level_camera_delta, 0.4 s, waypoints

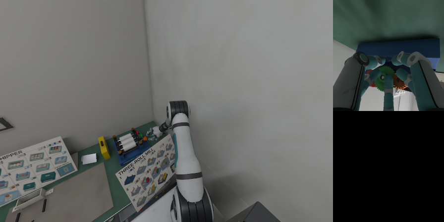R -154 812 686, -72 69 6, -49 -45 -75, 31, tips 0 -24 147, 23 -8 146, 14 19 146, -14 19 146, -22 -8 147. Base. Camera 906, 0 60 80, 100 0 0

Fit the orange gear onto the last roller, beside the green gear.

R486495488500500500501t500500500i500500500m500501500r500500500l500500500 B500500500
